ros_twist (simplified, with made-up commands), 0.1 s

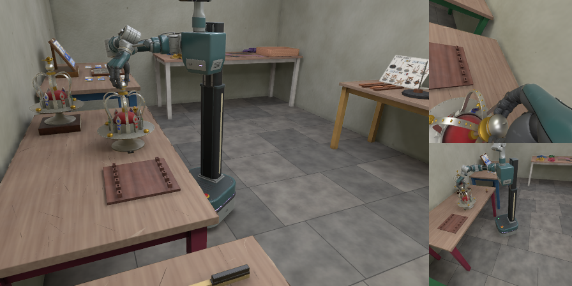R 583 -34 1025, -2 0 -100, 99 15 -2, 31, tips 13 23 124, 23 68 126, 7 69 125, -10 43 56, -22 42 51. Base. Camera 1420 993 1308, -77 -49 -40, -55 84 3

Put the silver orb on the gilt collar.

twist: {linear: {x: 0.003, y: 0.000, z: -0.001}, angular: {x: 0.00, y: -0.02, z: -1.63}}
gripper: {position: 0.016}
thumb: {thumb_x: 0.027, thumb_y: -0.007, thumb_z: -0.001}
index: {index_x: 0.000, index_y: 0.000, index_z: 0.000}
middle: {middle_x: 0.000, middle_y: 0.000, middle_z: 0.000}
ring: {ring_x: 0.000, ring_y: 0.000, ring_z: 0.000}
little: {little_x: 0.000, little_y: 0.000, little_z: 0.000}
cmd_vel: {linear: {x: 0.000, y: 0.000}, angular: {z: 0.00}}
